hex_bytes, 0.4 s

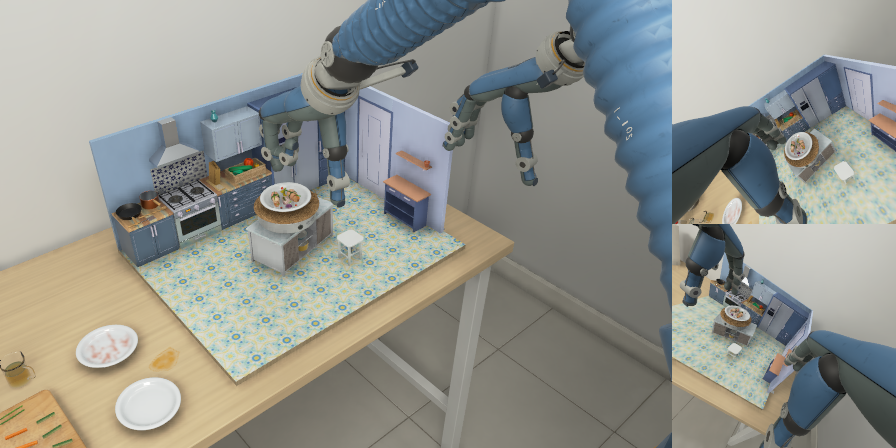R 291 594 1047, 0 100 0, -64 0 77, 154, tips 26 -17 196, 37 167 199, 7 168 200, -22 168 194. L -53 590 976, -1 100 1, 64 1 -77, 135, tips 26 6 198, 42 -155 200, 11 -155 200, -19 -65 106. Camera 859, 0 58 81, 100 1 0

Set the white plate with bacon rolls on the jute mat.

done
